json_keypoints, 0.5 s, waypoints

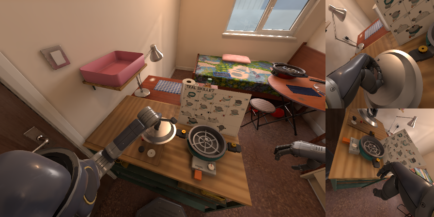R 433 -426 192, 0 0 -100, 53 85 0, 39, tips 15 20 124, 24 74 126, 6 74 125, -10 40 66, -21 38 60. L 478 167 145, -1 0 -100, -98 -17 1, 0, tips 18 -38 107, 19 -53 109, 6 -46 62, -10 -43 56, -22 -42 50. Base. Camera 112 23 674, 69 21 -69, 30 -96 0
{"right": {"points": [432.2, -426.3, 312.5, 416.9, -450.9, 192.3, 448.4, -400.8, 192.6], "thumb": [14.7, 19.7, 124.1], "index": [23.6, 73.9, 125.8], "middle": [5.9, 73.9, 125.3], "ring": [-9.9, 40.1, 65.8], "little": [-21.3, 38.5, 59.5]}, "left": {"points": [479.6, 166.5, 264.9, 468.3, 165.1, 145.1, 488.0, 168.5, 144.8], "thumb": [17.5, -38.0, 106.7], "index": [18.8, -53.0, 109.2], "middle": [6.2, -45.7, 62.1], "ring": [-9.9, -43.3, 55.8], "little": [-22.0, -42.2, 50.3]}, "base": [0.0, 0.0, 0.000]}

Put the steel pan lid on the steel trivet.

{"right": {"points": [432.0, -426.8, 312.2, 416.7, -451.3, 192.1, 448.2, -401.3, 192.4], "thumb": [14.8, 19.5, 124.2], "index": [23.5, 74.0, 125.8], "middle": [5.9, 74.0, 125.2], "ring": [-10.0, 40.0, 65.8], "little": [-21.3, 38.9, 58.9]}, "left": {"points": [503.3, -18.2, 313.0, 492.4, -20.3, 193.1, 512.1, -16.9, 192.9], "thumb": [21.6, -62.8, 88.0], "index": [24.9, -29.2, 88.5], "middle": [6.2, -45.7, 62.2], "ring": [-10.0, -43.4, 55.9], "little": [-21.5, -41.9, 50.6]}}
